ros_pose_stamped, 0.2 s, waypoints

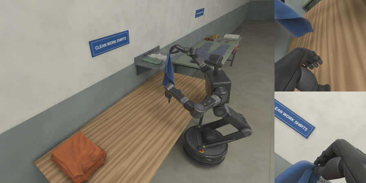R 495 -144 532, 80 -22 -56, 54 -14 83, 0, tips 13 36 125, 22 50 126, 3 52 127, -12 47 122, -28 49 109. L 488 160 146, 6 0 -100, 8 100 0, 55, tips 15 -12 125, 21 -82 126, 4 -81 125, -12 -83 122, -27 -85 110. Base. Camera 548 1456 1045, 17 -83 -53, -98 -17 -5
right_pose: {position: {x: 0.4948, y: -0.1439, z: 0.5317}, orientation: {x: 0.702, y: 0.537, z: 0.281, w: 0.374}}
right_gripper: {position: 0.0003}
right_thumb: {thumb_x: 0.0131, thumb_y: 0.0357, thumb_z: 0.1255}
right_index: {index_x: 0.0219, index_y: 0.0503, index_z: 0.1256}
right_middle: {middle_x: 0.0025, middle_y: 0.0518, middle_z: 0.1274}
right_ring: {ring_x: -0.0121, ring_y: 0.0473, ring_z: 0.1219}
right_little: {little_x: -0.0279, little_y: 0.0492, little_z: 0.1087}
left_pose: {position: {x: 0.4882, y: 0.1603, z: 0.1463}, orientation: {x: 0.041, y: 0.999, z: -0.001, w: 0.030}}
left_gripper: {position: 0.0550}
left_thumb: {thumb_x: 0.0149, thumb_y: -0.0117, thumb_z: 0.1248}
left_index: {index_x: 0.0213, index_y: -0.0819, index_z: 0.1258}
left_middle: {middle_x: 0.0037, middle_y: -0.0814, middle_z: 0.1255}
left_ring: {ring_x: -0.0124, ring_y: -0.0826, ring_z: 0.1220}
left_little: {little_x: -0.0274, little_y: -0.0848, little_z: 0.1096}
base: {forward: 0.0000, left: 0.0000, turn_left: 0.000}

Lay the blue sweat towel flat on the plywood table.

right_pose: {position: {x: 0.4968, y: -0.1468, z: 0.5306}, orientation: {x: 0.676, y: 0.573, z: 0.294, w: 0.358}}
right_gripper: {position: 0.0000}
right_thumb: {thumb_x: 0.0163, thumb_y: 0.0534, thumb_z: 0.1199}
right_index: {index_x: 0.0199, index_y: 0.0433, index_z: 0.1226}
right_middle: {middle_x: 0.0046, middle_y: 0.0441, middle_z: 0.1236}
right_little: {little_x: -0.0278, little_y: 0.0500, little_z: 0.1087}
left_pose: {position: {x: 0.4746, y: 0.1457, z: 0.1643}, orientation: {x: 0.041, y: 0.997, z: -0.002, w: 0.069}}
left_gripper: {position: 0.0554}
left_thumb: {thumb_x: 0.0150, thumb_y: -0.0114, thumb_z: 0.1248}
left_index: {index_x: 0.0212, index_y: -0.0822, index_z: 0.1258}
left_middle: {middle_x: 0.0037, middle_y: -0.0816, middle_z: 0.1255}
left_ring: {ring_x: -0.0124, ring_y: -0.0829, ring_z: 0.1220}
left_little: {little_x: -0.0273, little_y: -0.0848, little_z: 0.1096}
base: {forward: -0.0001, left: 0.0000, turn_left: 0.000}
